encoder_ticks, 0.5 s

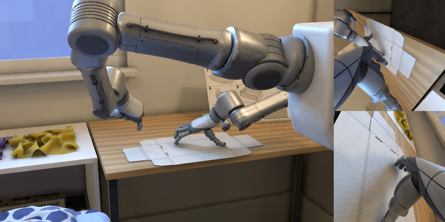R joints 68 13 -91 87 23 -53 46, 621 177 761, 32 -15 -94, 49 87 3, 104, tips 6 -38 116, 25 141 114, 7 141 114, -11 141 110. L joints 41 107 -80 114 -9 12 5, 541 489 911, 78 20 -59, 4 93 36, 73, tips 9 10 133, 16 -112 134, 7 -47 80, -11 -43 71. Torso joints 675. Base. Camera -709 713 1305, 92 -28 -27, -29 -96 -1
2824,2200,1014,3038,2313,1441,2566,104,6,-38,116,25,141,114,7,141,114,-11,141,110,2511,3262,1137,3342,1941,2182,2103,73,9,10,133,16,-112,134,7,-47,80,-11,-43,71,675,0,0,2048

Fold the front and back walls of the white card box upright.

2809,2262,1016,3043,2317,1493,2536,104,6,-38,115,25,141,114,7,141,114,-11,141,110,2512,3260,1136,3340,1937,2183,2107,74,9,10,133,17,-113,135,6,-47,80,-11,-43,71,675,0,0,2048
